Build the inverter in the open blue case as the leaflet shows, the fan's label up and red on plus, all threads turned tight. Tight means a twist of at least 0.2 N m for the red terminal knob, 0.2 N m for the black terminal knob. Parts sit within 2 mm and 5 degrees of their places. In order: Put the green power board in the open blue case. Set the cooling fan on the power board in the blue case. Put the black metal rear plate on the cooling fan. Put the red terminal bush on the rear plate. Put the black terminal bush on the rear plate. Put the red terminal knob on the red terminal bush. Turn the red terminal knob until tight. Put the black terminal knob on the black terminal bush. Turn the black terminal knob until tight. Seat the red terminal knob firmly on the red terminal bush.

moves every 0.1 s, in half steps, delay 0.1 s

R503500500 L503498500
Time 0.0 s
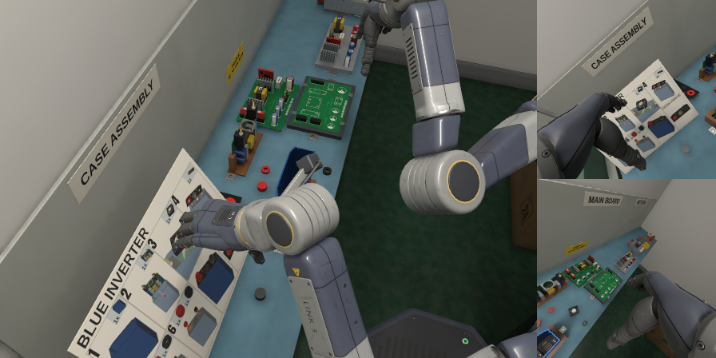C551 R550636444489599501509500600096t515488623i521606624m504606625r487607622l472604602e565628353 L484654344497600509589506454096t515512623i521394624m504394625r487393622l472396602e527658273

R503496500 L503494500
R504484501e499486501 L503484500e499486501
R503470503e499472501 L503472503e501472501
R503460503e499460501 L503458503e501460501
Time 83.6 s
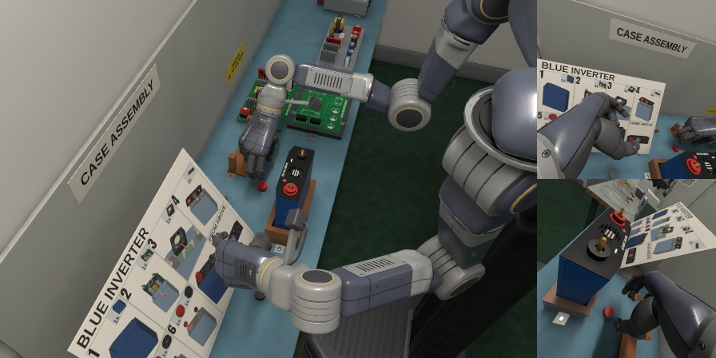C551 R500715431500600500455500411043t515518625i524575626m506576625r490540566l479539559e583670441 L489672357503565576600500496032t515486624i515421626m506456574r490460566l478461560e579672343

R503522500t500506499i500498499m500498499r500500499
R503504500t500502500i500499500m500498500r500500499
Rt500504500i500497500m500498500
Rt501506499i499496500m500496500r500500497l500500498
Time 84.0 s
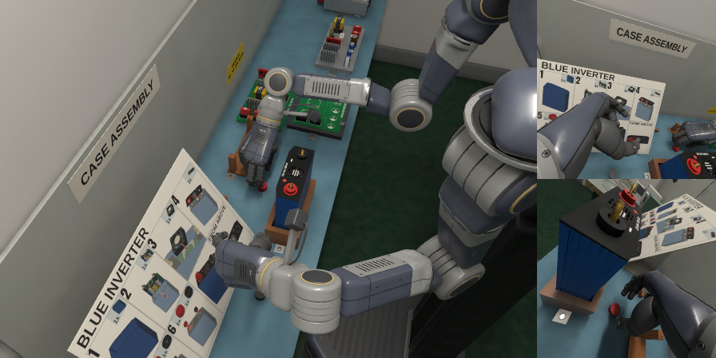C551 R499719431500600500454500411037t515521624i524573625m506574625r490540566l479539559e583671441 L489672357503565576600500496032t515486624i515421626m506456574r490460566l478461560e579672343

R501502499t500499500i500501500m500500501r500500501l500499500
R500518500i500502500m500501500r500500501l500500501
R500534500500498503500
R500538500
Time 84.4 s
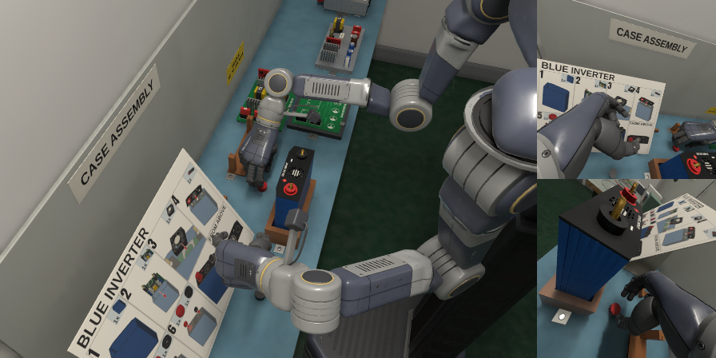C551 R499722431500600500454500411037t515521624i524573625m506573625r490540566l479539559e583671441 L489672357503565576600500496032t515486624i515421626m506456574r490460566l478461560e579672343

R501536499
R500528500
R501522501
hold
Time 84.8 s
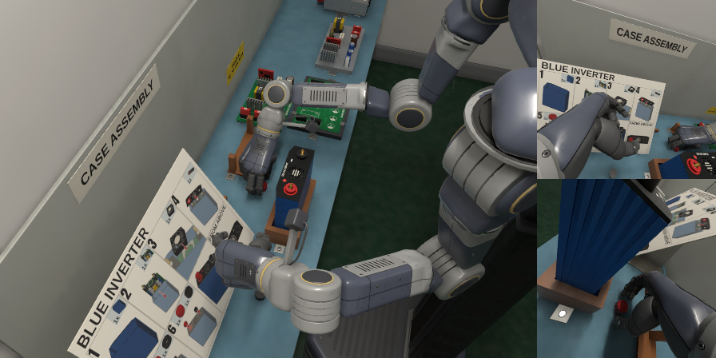C551 R499729430499600500455500411038t515520624i524573625m506574625r490540566l479539560e582670441 L489672357503565576600500496032t515486624i515421626m506456574r490460566l478461560e579672343

R503502500
hold
Rt500509500i500491500m500492500
Rt500512500i500488500m500489500
Rt500511500i500489500m500488500
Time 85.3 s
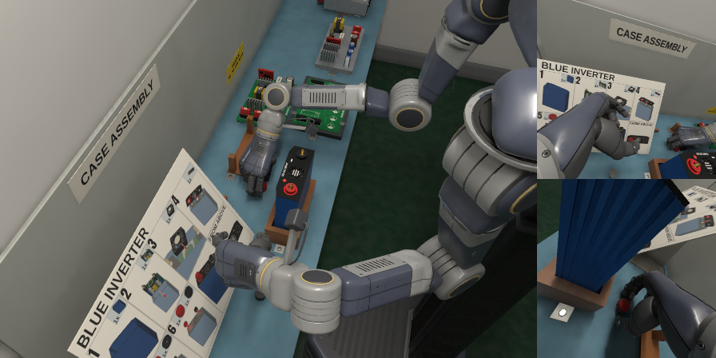C551 R499730431499600500455500411030t515524624i524569626m506570625r490540566l479539560e582670441 L489672357503565576600500496032t515486624i515421626m506456574r490460566l478461560e579672343

Rt500503499i500498499m500499499
Rt501507498i499497499m500499499r500500498l500500498
Rt502513496i499495498m500498498r500500497
Ri499493498m500495498l501500497
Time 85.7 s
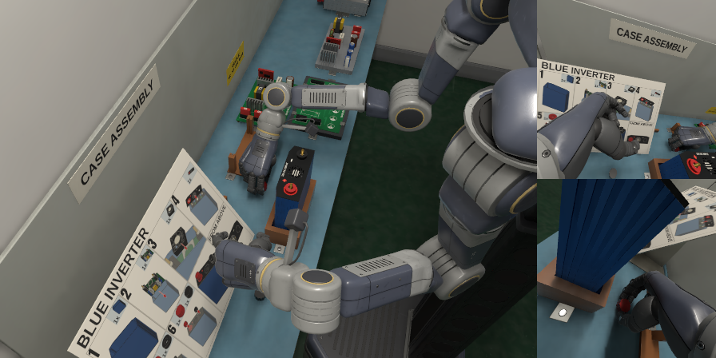C551 R499730431499600500455500411020t515530624i524565626m506565625r490540565l479539559e582670441 L489672357503565576600500496032t515486624i515421626m506456574r490460566l478461560e579672343

Rt501512497i499491498m500494498r500500497
Rr500500497l501501498
Rr500500497l500500498
Rt502513496r500500497l500500498
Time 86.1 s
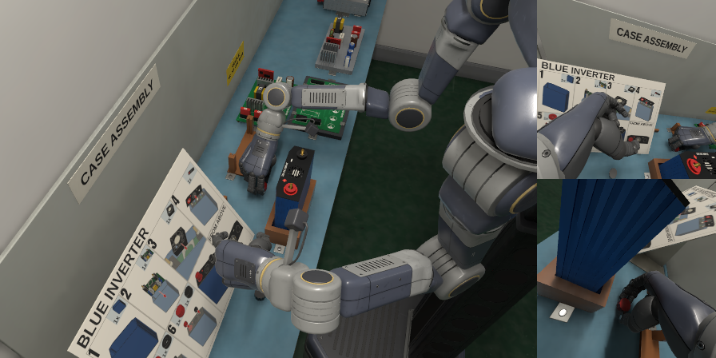C551 R499730431499600500455500411018t514530624i524564626m506564624r490540562l479540556e582670441 L489672357503565576600500496032t515486624i515421626m506456574r490460566l478461560e579672343

R503486500l500500498
R503460500r500501497l500501498
R501430499
R503406497r500501498l500501498
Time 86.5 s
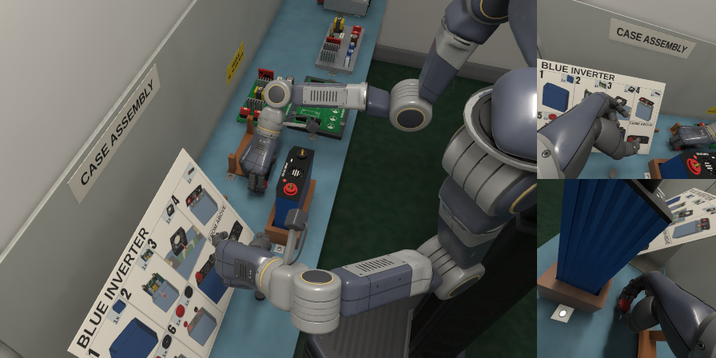C551 R499726430499600500455500411018t515531624i524564626m506564624r490540559l479540554e583671441 L489672357503565576600500496032t515486624i515421626m506456574r490460566l478461560e579672343

R505402494500490500500
R505416491500476500500r499501499
R504432493500468497500
R504440493500464497500
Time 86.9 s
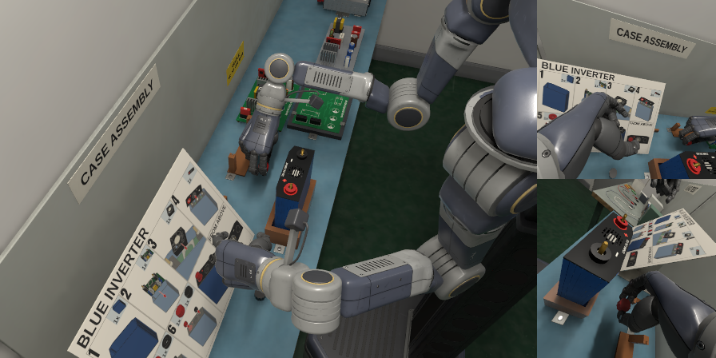C551 R500705429499600500465500406018t515531624i524564626m506564624r490542557l478541552e578669443 L489672357503565576600500496032t515486624i515421626m506456574r490460566l478461560e579672343

R506444490500462500500i498492497r500501499l500501499
R508446488500462500500
R508448485500462500500
R507448483500460500500
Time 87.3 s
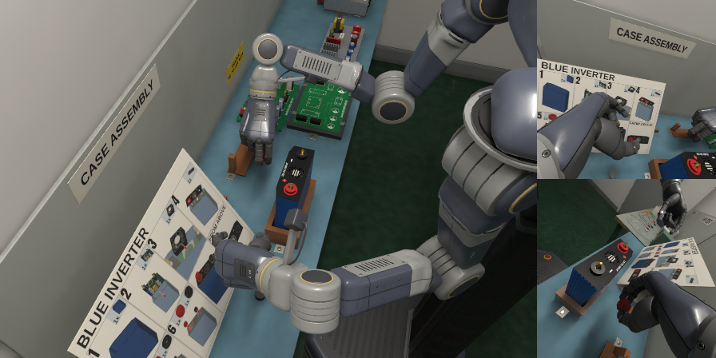C551 R501693427499600500493500400018t515531624i524564625m506564624r490542556l478542551e569666445 L489672357503565576600500496032t515486624i515421626m506456574r490460566l478461560e579672343

R510450480499460499500
R511452478499462499500e462478512
R513454474500462500500e465476536
R514458472500462500500e466470556
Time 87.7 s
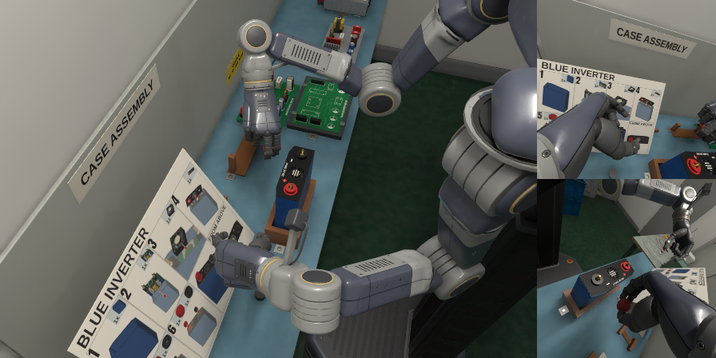C551 R503682422499600500523500403018t515531624i524564625m506564624r490542556l478542551e561661449 L489672357503565576600500496032t515486624i515421626m506456574r490460566l478461560e579672343

R515464471500462500500e465464554
R516468466500462500500e466462542
R518472462499462499500e465464528
R520478459499464499500e467466516
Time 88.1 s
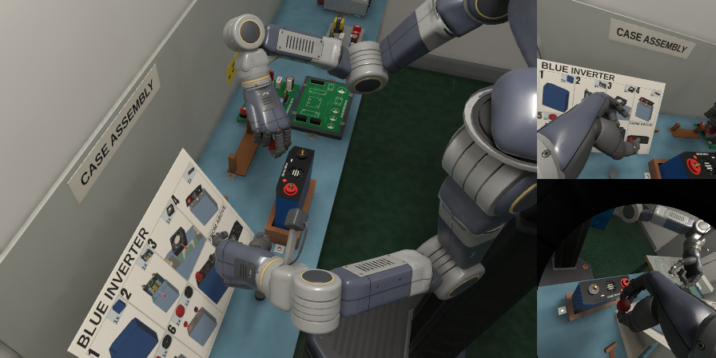C551 R506675415499600500550501414018t515531624i524564625m506564624r490542556l478542551e554653458 L489672357503565576600500496032t515486624i515421626m506456574r490460566l478461560e579672343

R522486458500462500500e469470505
R520494456500462500500e469472496
R520502456499462499500e470472492
R519510458499462499500e470468495
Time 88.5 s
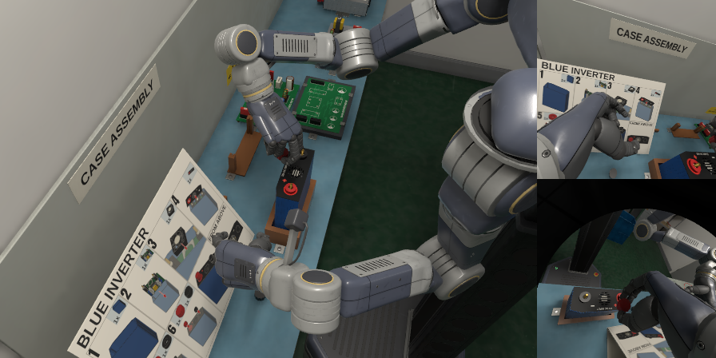C551 R510673406500600500573501431018t515531624i524564625m506564624r490542556l478542551e547647458 L489672357503565576600500496032t515486624i515421626m506456574r490460566l478461560e579672343

R518516465500462500500e470466495
R517520469500464500500t503513497r500501500e473470492
R511522478499470501500e480476490
R508518488499476501500e485482492
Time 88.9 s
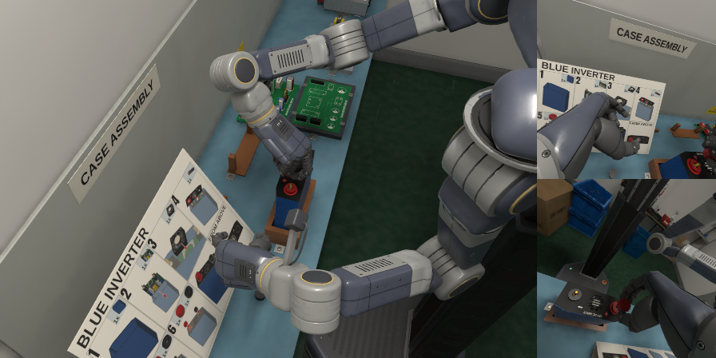C551 R513677398500600500589500454018t515530624i524564625m506564624r490543556l478542551e541640456 L489672357503565576600500496032t515486624i515421626m506456574r490460566l478461560e579672343

R504510496500486500500e490488496
hold
hold
hold
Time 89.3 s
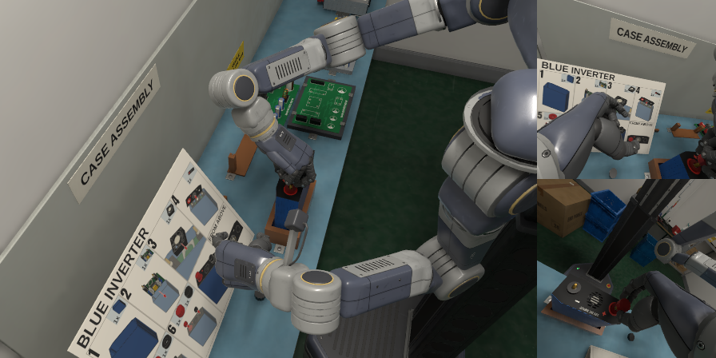C551 R513679397500600500593500462018t516530624i524564625m506563624r490543556l478542551e540639455 L489672357503565576600500496032t515486624i515421626m506456574r490460566l478461560e578672343

R504502501
R504506501e498494506
R503508500e496488507
R501508501499496501500e495488506
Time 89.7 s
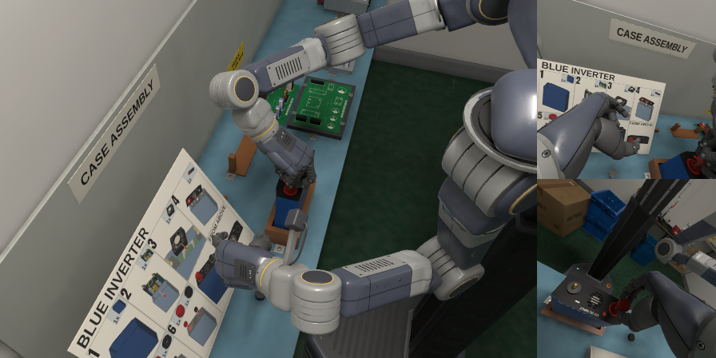C551 R513680397500600500592500462018t516530624i524564625m506563624r490543556l478542551e540638456 L489672357503565576600500496032t515486624i515421626m506456574r490460566l478461560e579672343

R503506500500484500500e487480499
R503504500500472500500e477468490
R503502500500464500500e475462486
R501502501500462500500e476462484
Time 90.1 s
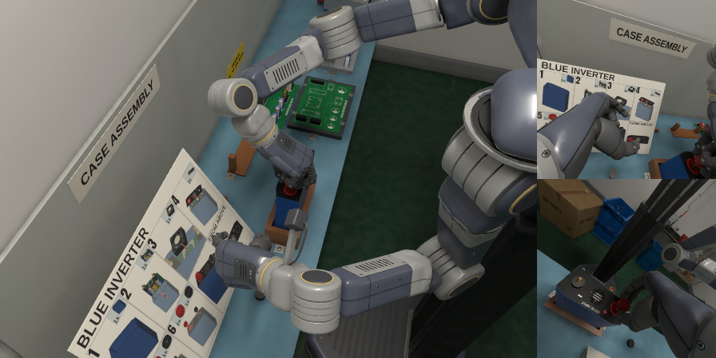C551 R514681397500600500598500480018t516530624i524564625m506563624r490543556l478542551e536632455 L489672357503565576600500496032t515486624i515421626m506456574r490460566l478461560e579672343

R501502501500462500500e478462480
R501500501500466500500e482466481
R503500500500480500500
Rt501513496i499492498
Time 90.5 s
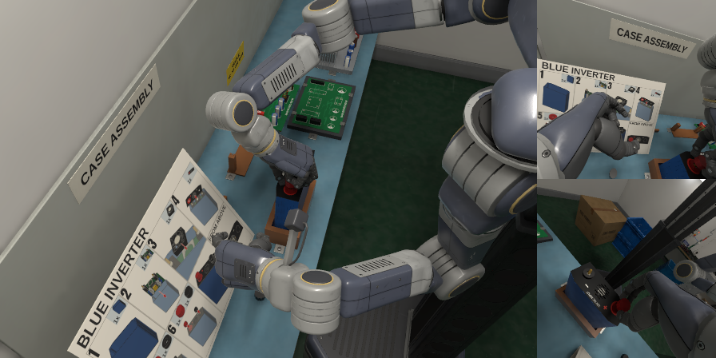C551 R513682397500600500600500502018t516530624i524564625m506563624r490543556l478542551e532626452 L489672357503565576600500496032t515486624i515421626m506456574r490460566l478461560e579672343

hold
hold
hold
R503506500t501508497i499494498m500497499e497494500
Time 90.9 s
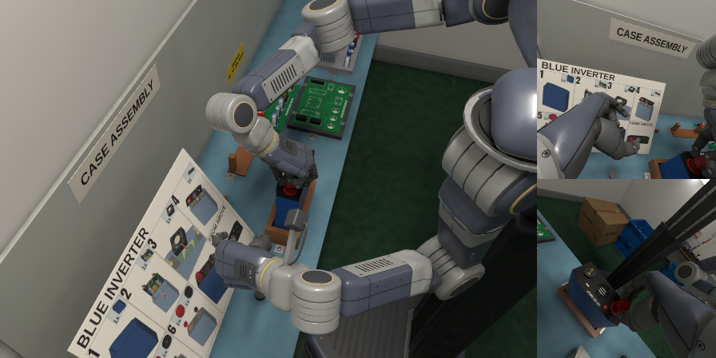C551 R513682397500600500600500503018t515531624i524564625m506563624r490543556l478542551e532626451 L489672357503565576600500496032t515486624i515421626m506456574r490460566l478461560e579672343

R503512503500502500500e497494503
R503508503500522500500e504502517
R501502501499546501500t501509498i499495499
R503500503499574501500t502510498i499494499
